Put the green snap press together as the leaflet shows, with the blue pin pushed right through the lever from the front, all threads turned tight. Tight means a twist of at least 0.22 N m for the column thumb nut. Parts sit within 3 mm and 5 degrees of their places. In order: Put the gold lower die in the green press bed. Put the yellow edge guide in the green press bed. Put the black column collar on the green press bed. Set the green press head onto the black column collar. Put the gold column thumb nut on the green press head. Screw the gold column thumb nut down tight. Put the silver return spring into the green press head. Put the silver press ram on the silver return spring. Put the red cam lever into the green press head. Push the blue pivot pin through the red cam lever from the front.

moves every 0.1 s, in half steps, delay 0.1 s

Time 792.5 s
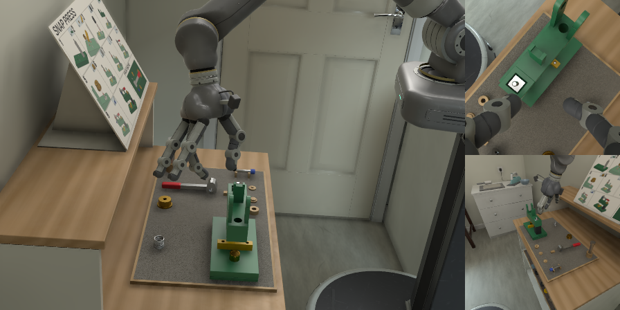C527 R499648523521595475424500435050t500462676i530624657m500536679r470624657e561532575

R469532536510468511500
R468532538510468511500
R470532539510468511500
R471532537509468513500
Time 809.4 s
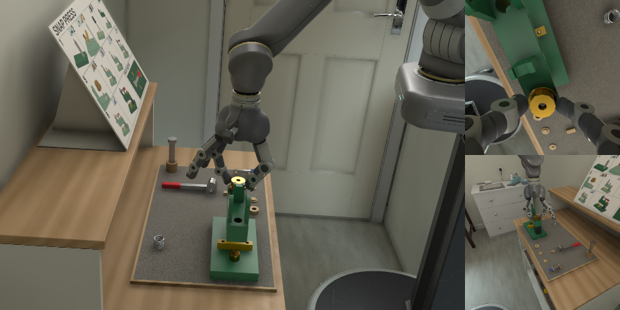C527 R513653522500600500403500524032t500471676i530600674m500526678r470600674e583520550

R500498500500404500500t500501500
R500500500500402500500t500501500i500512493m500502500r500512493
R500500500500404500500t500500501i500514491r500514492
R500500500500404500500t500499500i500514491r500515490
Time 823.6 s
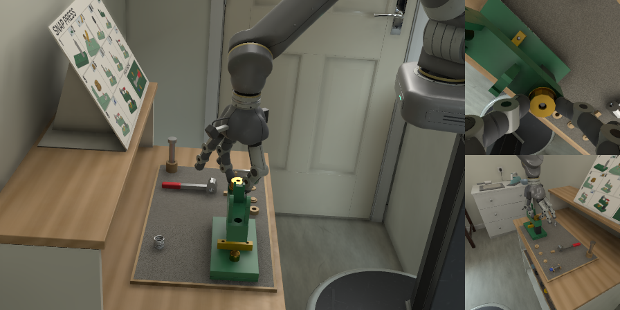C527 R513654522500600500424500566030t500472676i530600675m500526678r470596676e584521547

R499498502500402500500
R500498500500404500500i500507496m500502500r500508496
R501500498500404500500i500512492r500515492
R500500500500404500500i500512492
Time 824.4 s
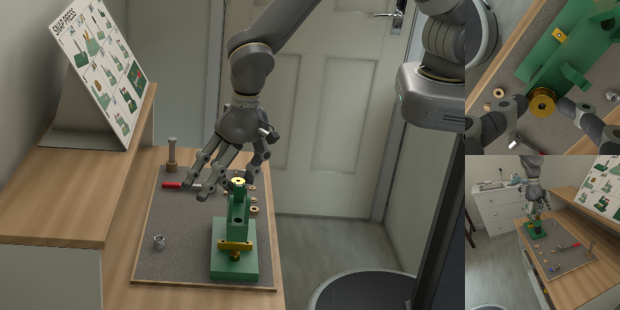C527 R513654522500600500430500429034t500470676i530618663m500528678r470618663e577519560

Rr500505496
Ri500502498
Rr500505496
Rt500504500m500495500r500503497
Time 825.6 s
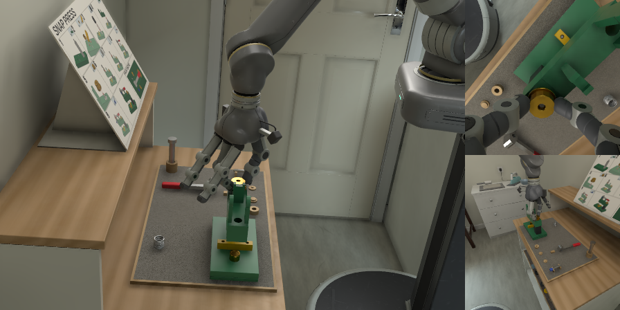C527 R513654522500600500412500453025t500474676i530618663m500523678r470618662e579520556

R499498502500596500500i500493505r500492506
R501498503500596500500i500493505r500492505
R501498503500596500500i500496502r500492505
R501498503500596500500i500497502r500492505
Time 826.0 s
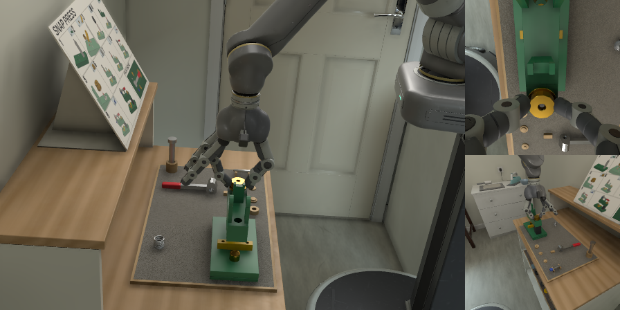C527 R513654522500600500403500526025t500474676i530609670m500523678r470609669e583520549

R502498501500596500500i500498501r500492505
R502498501500588500500i500496503r500493504
R502498501500554500500
R502498501500518500500i500498501
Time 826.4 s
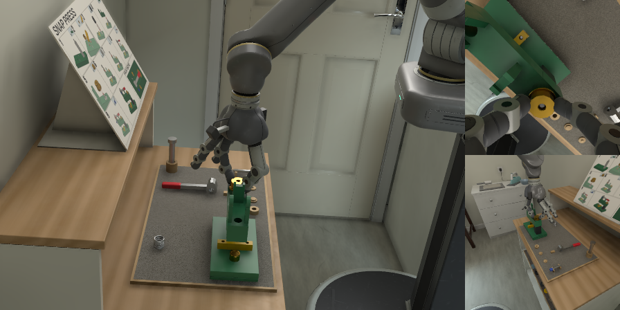C527 R513654522500600500441500581025t500474676i530606672m500523678r470600674e586522544

Ri500503498r500498501
hold
Rt500514495i500504497m500478492
R502498501500496500500t500505499i500501500m500492498r500501500
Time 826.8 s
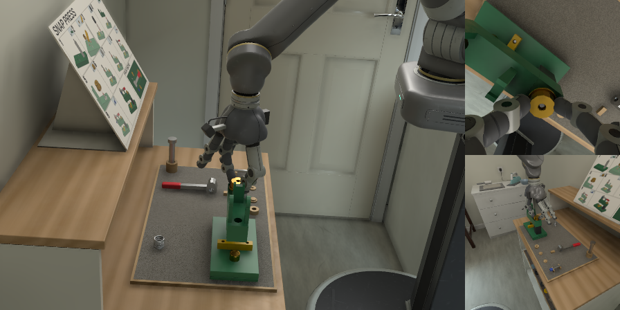C527 R513654522500600500444500583025t500474675i530605673m500523678r470598675e586522543

R502498501500486500500t500499500i500498501m500501500
R502498501500452500500t500498500m500502500e495498511
R502500501500418500500t500497500m500503500
R500500500500406500500
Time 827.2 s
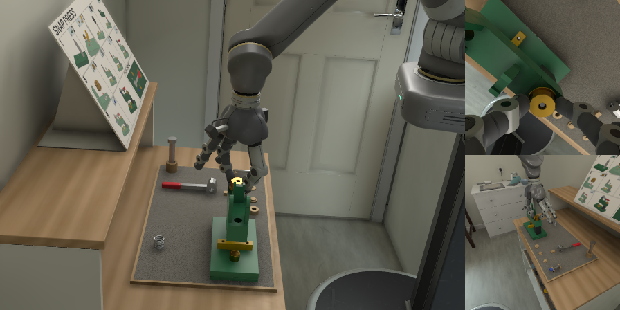C527 R513654522500600500424500565029t500472676i530602674m500525678r470600675e585521546

R498500499500404500500i500503498m500502500r500503498
R498498499500402500500
R500498500500402500500i500511493r500511493
R500500500500404500500i500515490r500517488
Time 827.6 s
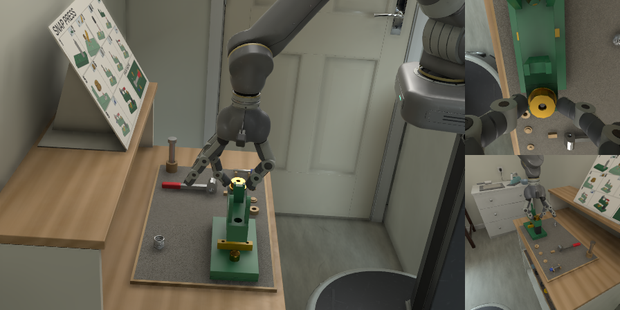C527 R513654522500600500400500505033t500470676i530604672m500527678r470601674e582520552

R500500500500404500500i500515488r500518487
R500500500500404500500i500511491r500514490
R502500501500412500500i500509492r500509493
R502500501501446498500i500509492
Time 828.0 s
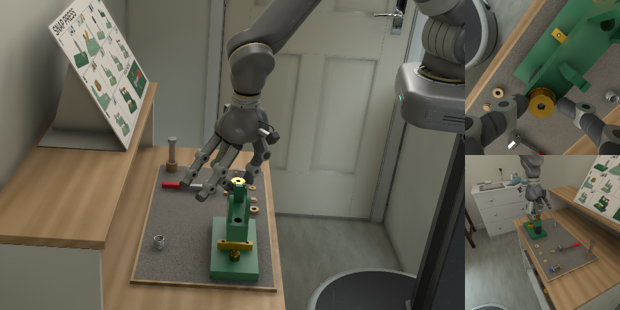C527 R513654522499600500430499429034t500470676i530618663m500528678r470621660e577520560

R500500500501482498500i500505496r500502498
Ri500505496
hold
Rt500504500m500495500r500501499
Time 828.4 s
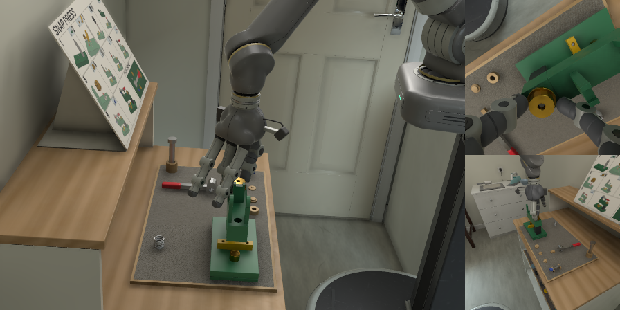C527 R513654522500600500442500418034t500470676i530624658m500528678r470624658e576520561

R500500500500504500500t500505500i500501499m500494500
R500500500500506500500t500505500
R500500500500506500500t500501500m500498500
R500500500499514502500t500507498i500499500m500488496r500497503
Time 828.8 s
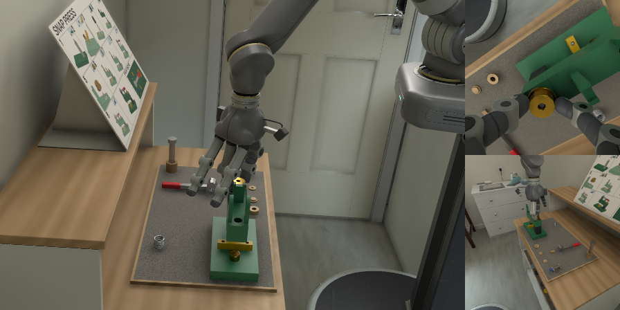C527 R513654522500600500440500420028t500473676i530623659m500524679r470624657e576520561

R500500500500546500500t500514495i500496503m500477491r500493506
R500500500500580500500t500520492i500493506m500471487
R500500500500594500500i500493505r500492506
R501498503500596500500t500520493i500495504m500471488r500492506
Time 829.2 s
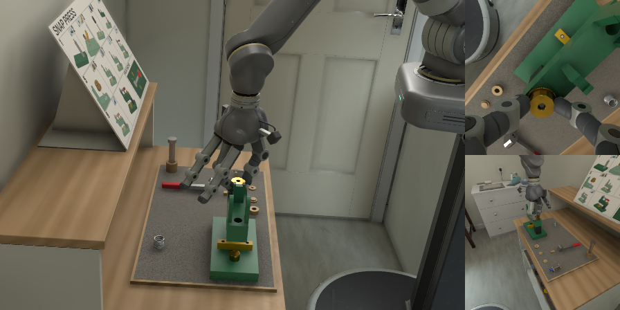C527 R513654522500600500416500445025t500474676i530616665m500522678r470619662e578520558

R499498502500596500500i500495503r500492506
R500498500500596500500i500494504r500492505e520502463
R502498501500596500500r500492505
R502498501500596500500i500494504m500471487r500492505
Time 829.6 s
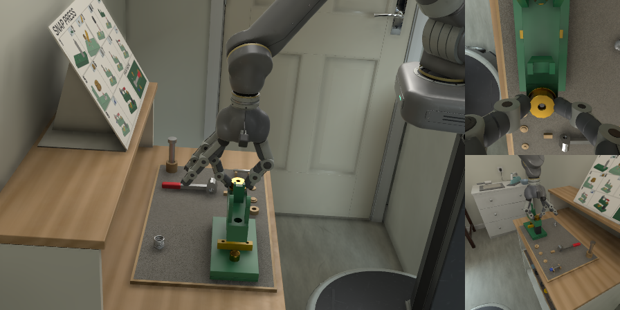C527 R513654522500600500403500526024t500475676i530608670m500522678r470609669e583521549

R501498503500594500500r500492505
R502498501500588500500r500492504
R502498501500556500500
hold
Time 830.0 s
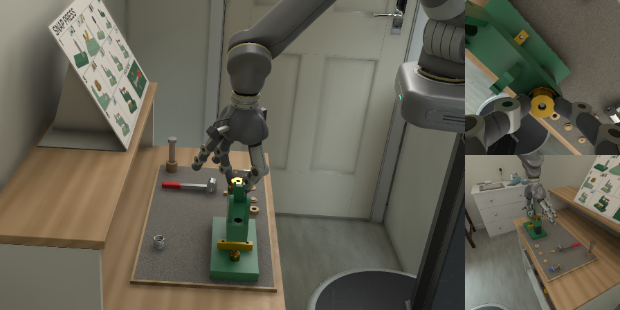C527 R513654522500600500441500581024t500475676i530604673m500523678r470599674e586522543

Ri500501499r500496501
hold
Rt500514495m500477491r500498501
R500498500500496500500t500505499i500500501m500492498r500502500
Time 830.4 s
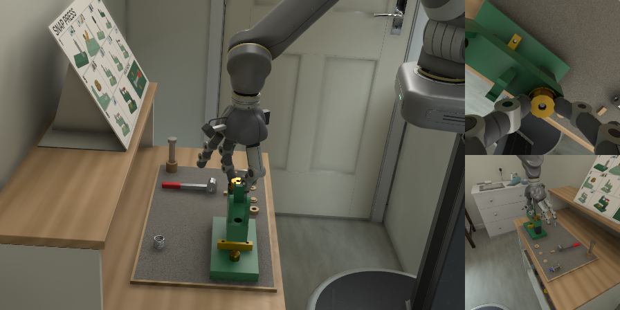C527 R513654522500600500444500583024t500475676i530604672m500523678r470595676e586522543

R500498500500486500500t500499500m500501500r500503499
R500498500500452500500t500498500m500502500
R499500502500420500500t500497500m500503500
R499500502500406500500t500497500
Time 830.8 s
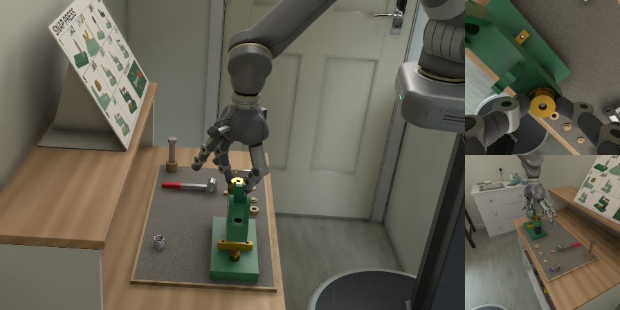C527 R513654522500600500419500558030t500472676i530604673m500526679r470597675e584521546

R500500500500402500500t500497499m500502499
R500498500500402500500t500499500i500503498r500503498
R500498500500404500500i500511492r500514492
R500500500500404500500i500516489m500501500r500517490
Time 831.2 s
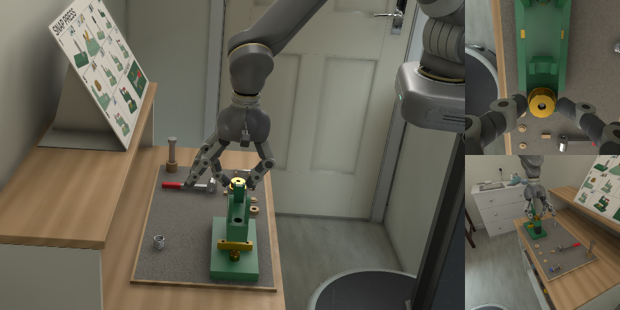C527 R513654522499600500401499486034t500470676i530606671m500527678r470601673e580520554

R501500498500404500500i500516488r500516490
R501500498501404498500i500511491r500513490
R502500501501410498500i500507494r500511492
R499500502498446499500r500508494
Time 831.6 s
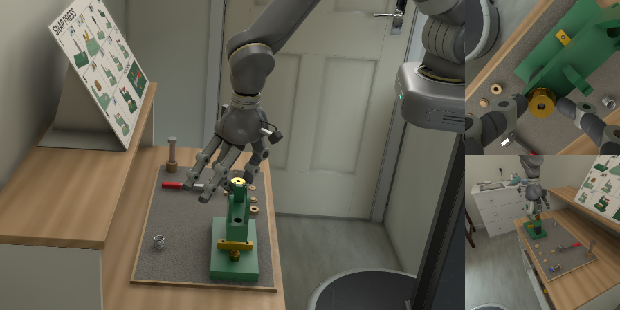C527 R513654522500600500436500423034t500470676i530622659m500528678r470620661e576520561

R500500500498484499500r500505496
R502500501500498500500
hold
R500500500t500505500m500497500
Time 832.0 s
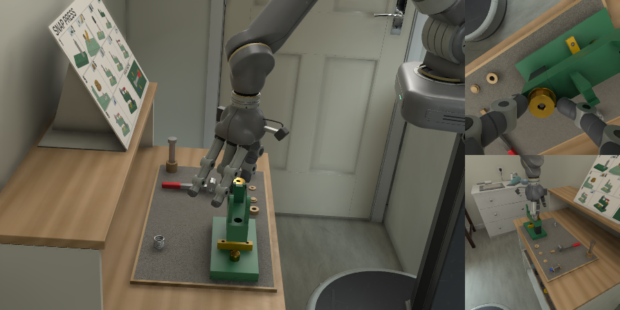C527 R513654522500600500442500418034t500470676i530624657m500528678r470622659e576520562

R500500500500504500500m500496500
R500500500500506500500t500505500m500496500
R500500500500506500500t500500499m500496500
R500500500500514500500t500505498m500495498
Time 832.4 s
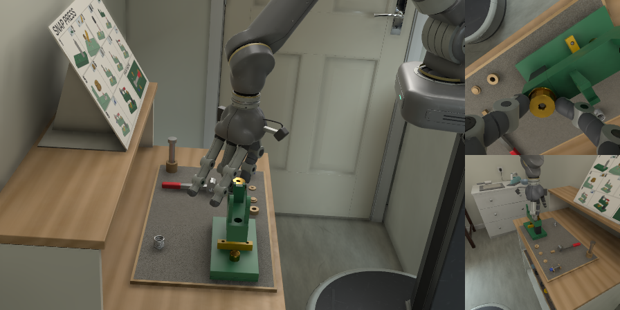C527 R513654522500600500440500420029t500473676i530624657m500525678r470622660e576520561

R500500500500546500500t500512496i500496504m500484495r500499500
R500500500500580500500t500519493i500493506m500475489r500496504e517500468
R500498500500594500500t500520493i500493506m500473489r500493506
R500498500500596500500i500492506m500473489r500493505
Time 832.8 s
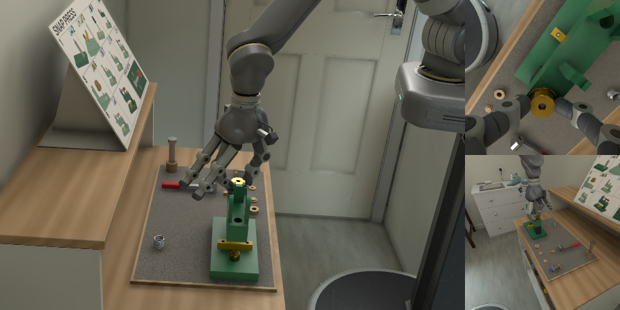C527 R513654522500600500408500462025t500475675i530619662m500523677r470617664e579520556

R500498500500596500500t500519493i500492506r500493505
R500498500500596500500i500492506r500493505
R500498500500596500500i500492505r500493505
R499498502500596500500i500492505
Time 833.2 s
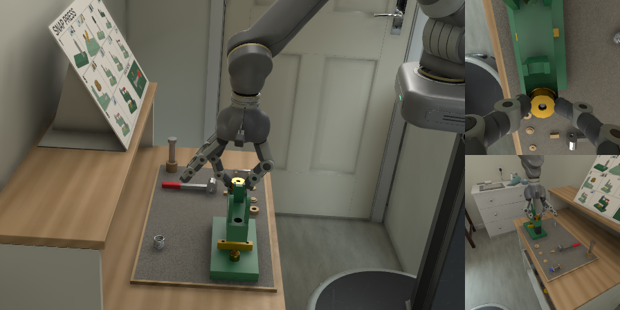C527 R513654522500600500406500535025t500475675i530610669m500523677r470609670e583521549

R499498502500594500500i500494504r500498501
R500498500500588500500i500493504r500501499
R502498501500554500500
R502498501500518500500i500497501
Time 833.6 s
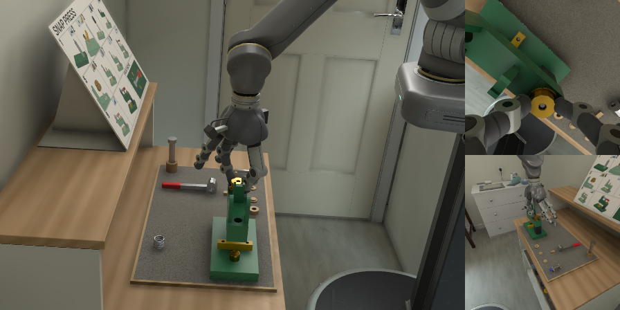C527 R513654522500600499443500582025t500475675i530602674m500523677r470603673e586522543

Ri500497501
hold
Ri500496502
Ri500496502
hold
R501496503
hold
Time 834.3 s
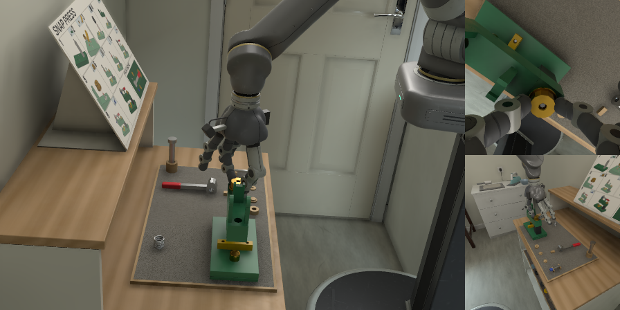C527 R513654522500600500444500583025t500475675i530596676m500523677r470603673e586522543

hold
R501496503500496500500t500510497m500486495r500502499
R501496503500486500500t500499500m500499500r500501500
R501496503500454500500t500498500m500501500
R502498501500420500500t500498500m500502500
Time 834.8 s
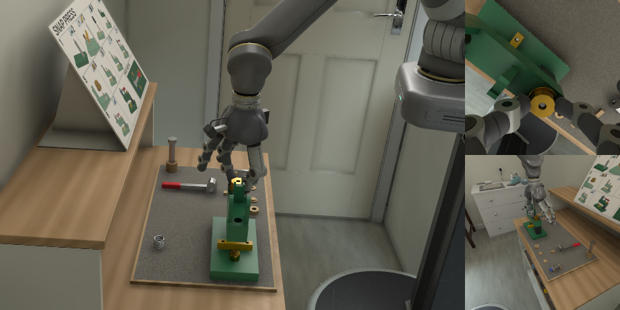C527 R513654522500600500431500572028t500473676i530596676m500525678r470603673e585521545

R500498500500404500500t500498500m500502500r500499501
R498500499500402500500i500502499r500500501
R500500500500404500500i500504498r500501499
R500500500500404500500r500503498
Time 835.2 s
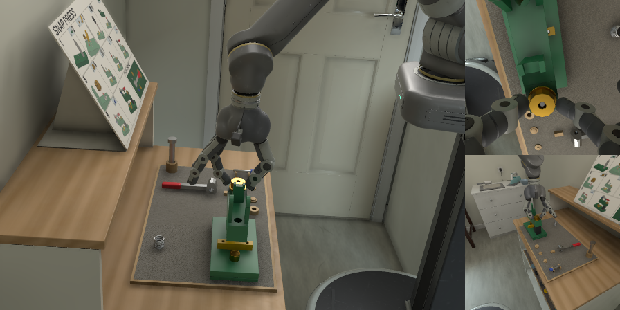C527 R513654522500600500401500515032t500471676i530596676m500526678r470604673e582520551

R500498500500402500500i500510495r500508495
R501500498500404500500t500499500i500516490m500501500r500511493e485500526
R503500499500404500500i500516490r500517488
R502500501500410500500i500515490r500511492
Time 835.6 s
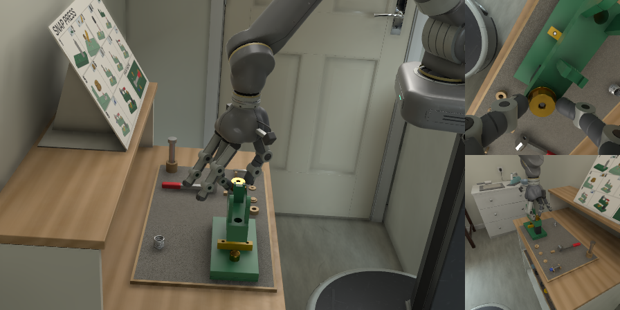C527 R513654522500600500424500436033t500471676i530611667m500527678r470611668e578519559

R499500502500444500500i500512491m500501500r500506495
R500500500i500508493r500505495
Ri500505495r500506494
Rr500507494
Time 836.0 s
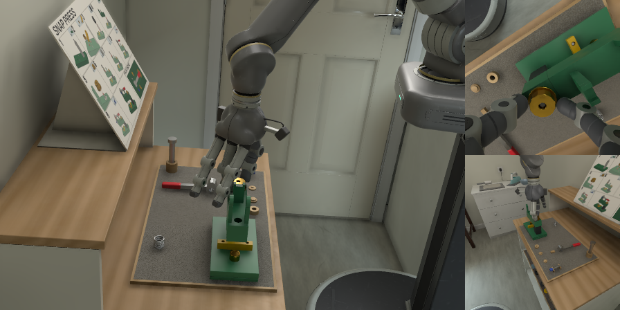C527 R513654522499600500442500419034t500470676i530622659m500528678r470619661e576519561

Ri500502498r500505496
hold
hold
R500502500
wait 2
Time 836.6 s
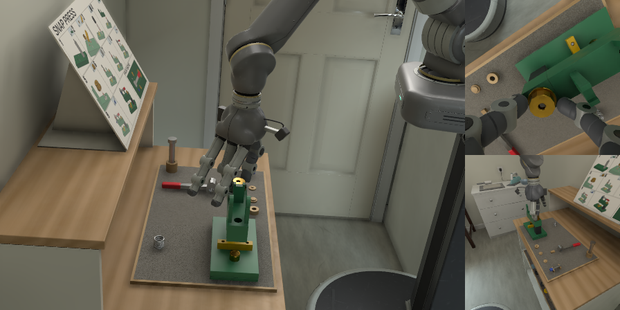C527 R513654522500600500441500419034t500470676i530624657m500528678r470624657e576520561

hold
R500500500500502500500t500505500m500495500
R500500500500504500500
R500500500500506500500t500505500
R500498500500514500500t500501500m500499500
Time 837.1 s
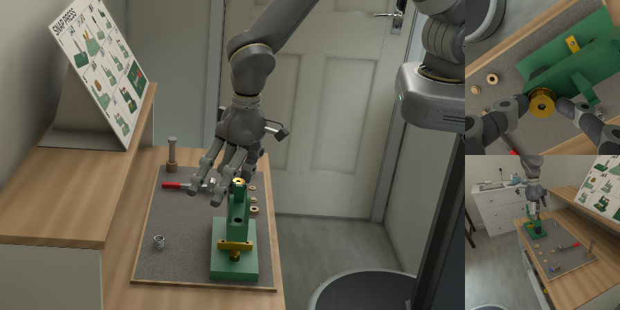C527 R513654522500600500440500420029t500472676i530624657m500525678r470624657e576520561

R500500500500546500500t500507497i500498502m500489496r500497502
R498500499500580500500t500515495i500495504m500478492r500493506
R499500502500594500500t500520492i500493506m500471487r500493506
R499498502500596500500i500492506m500473489r500492506
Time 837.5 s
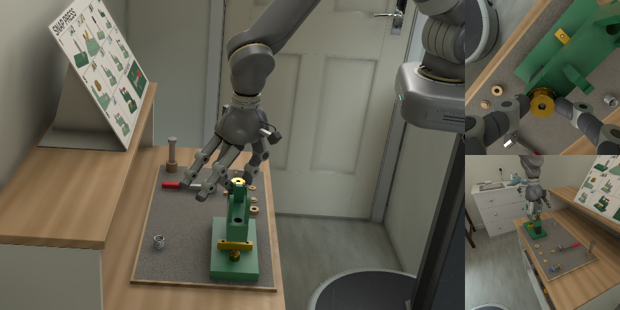C527 R513654522500600500416500446026t500474676i530623658m500523677r470622659e578520558

R499498502500596500500t500520493i500492506m500473489r500492506
R499498502500596500500t500519493i500492506r500492506
R499498502500596500500i500492505r500492505e519504465
R499498502500596500500i500492505r500492505
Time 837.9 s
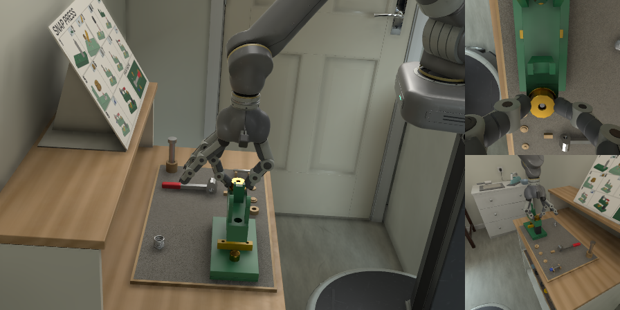C527 R513654522500600500404500526024t500475675i530612666m500523677r470611667e583521549

R501498503500594500500i500492505r500492505
R501498503500588500500i500492505r500492505
R500498500500554500500i500492504r500492504
R500498500500518500500i500491504
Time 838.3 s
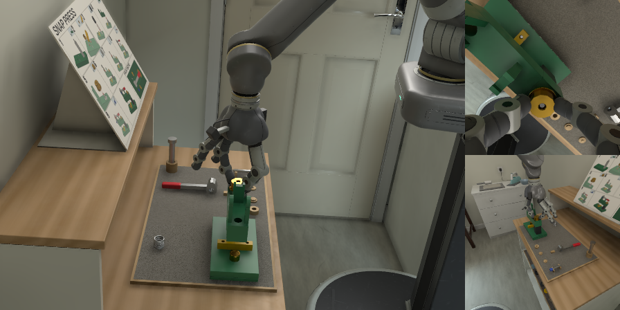C527 R513654522500600500441500581024t500475675i530603672m500523677r470602673e586522543

hold
Ri500496502r500496501
hold
hold
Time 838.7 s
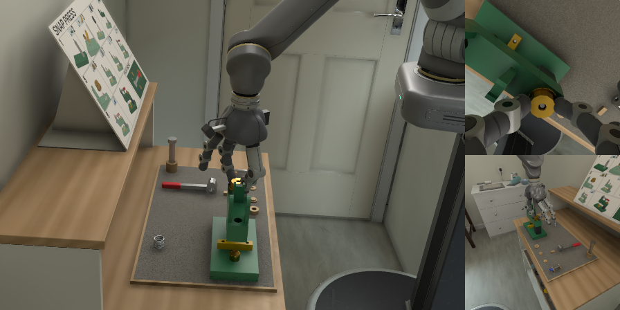C527 R513654522500600500444500583024t500475675i530595676m500523677r470594676e586522543

hold
R501496503
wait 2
R499496502500496500500t500514495m500479492
R499496502500486500500t500505499m500493498
R500498500500454500500t500499500m500501500
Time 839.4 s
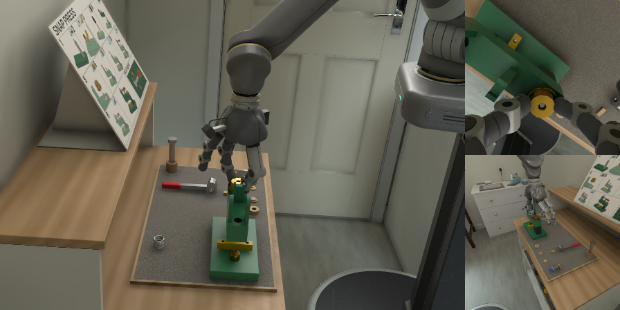C527 R513654522500600500441500581025t500474676i530595676m500523677r470594676e586522543

R500498500500420500500t500498500m500502500
R500498500500404500500t500497500m500503500
R500498500498402499500
R500500500498404499500i500504498r500504498
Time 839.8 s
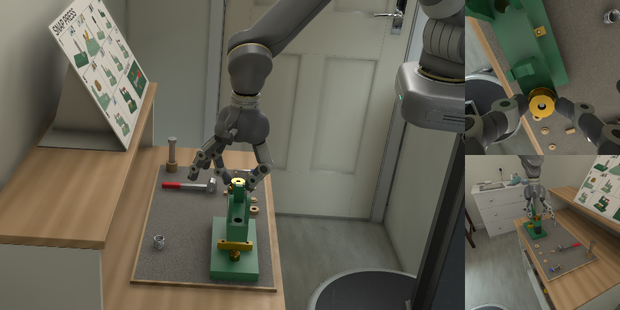C527 R513654522500600500403500523031t500471676i530595676m500526678r470594676e582520550

R500500500500404500500i500512494r500512494
R502500501500404500500i500513493r500512494
R503500499500404500500r500510495
R500500500500404500500i500510494m500501500r500510494
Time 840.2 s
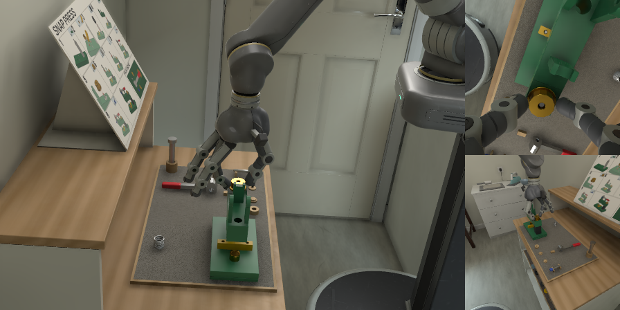C527 R513654522500600500413500451033t500471676i530607670m500527678r470605670e578520558

R500500500500410500500i500511493r500512493
R500500500500444500500t500499500i500511492r500512492
Ri500510493r500510492
Rr500506495
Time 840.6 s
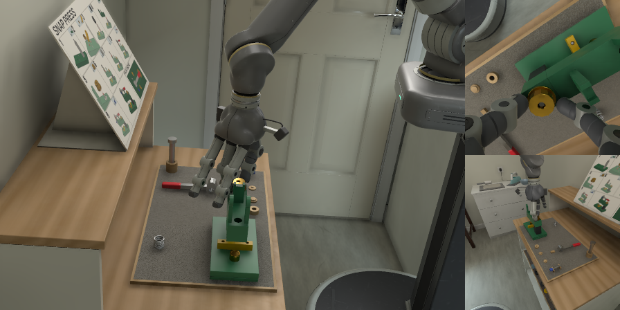C527 R513654522500600500442500418034t500470676i530619662m500527678r470619662e576520562

Ri500505496r500505496
Rr500503497
Ri500502498r500502499
hold
R502502501
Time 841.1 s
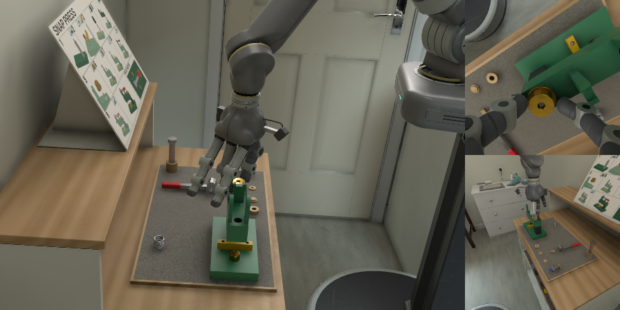C527 R513654522500600500441500419034t500470676i530624657m500528678r470624658e576520562

hold
R500500500
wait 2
R500500500500502500500t500506500m500496500
R500500500500504500500
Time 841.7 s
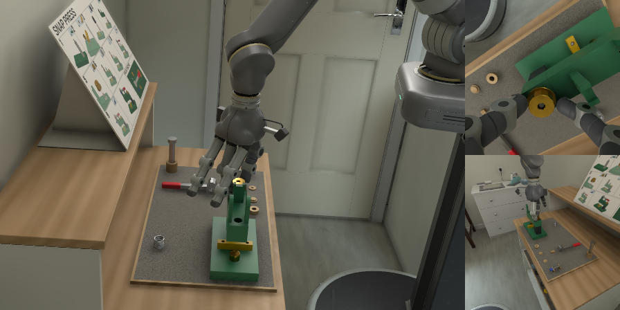C527 R513654522500600500441500419034t500470676i530625657m500528678r470624657e576520561

R500500500500506500500m500496500
R500500500500514500500t500500499m500496500e507500490
R500500500500546500500t500505498i500499501m500494498
R500500500500580500500t500512496i500494505m500484494r500494505
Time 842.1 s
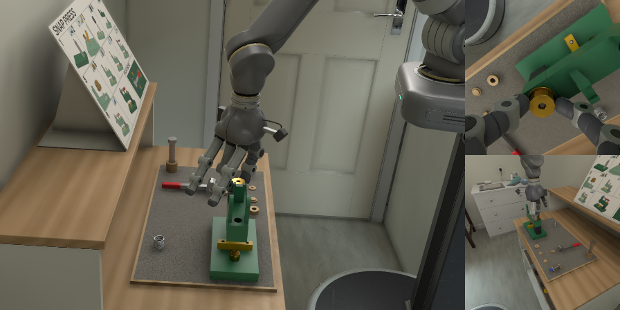C527 R513654522500600500436500423028t500473677i530625657m500525678r470624657e576520560

R500500500500594500500t500520493i500493506m500475489r500493506
R500498500500596500500t500520492i500492506m500473488r500492506
R500498500500596500500t500520493i500492506m500473489r500492506
R499498502500596500500i500492506r500492506
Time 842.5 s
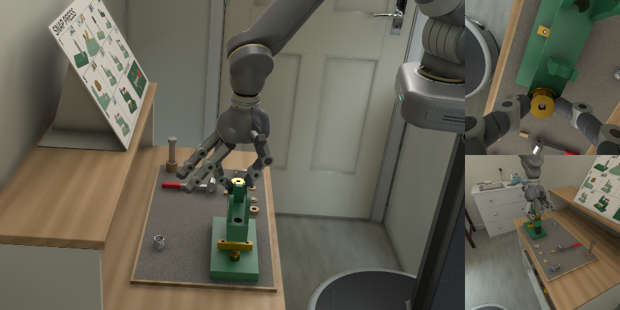C527 R513654522500600500402500480025t500475676i530618662m500523677r470618662e580520554

R499498502500596500500i500492505r500492505
R499498502500596500500i500492505r500492505
R499498502500594500500i500492505r500492505
R499498502500588500500i500492505r500492505
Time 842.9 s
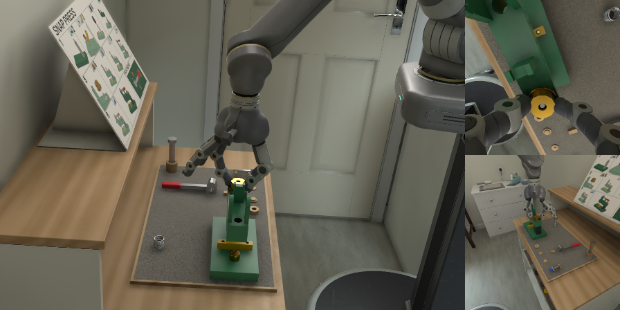C527 R513654522500600500420500560024t500475676i530608669m500523677r470608669e584521546

R499498502500554500500i500492505r500492505
Ri500492504r500492504
R499498502500502500500
hold
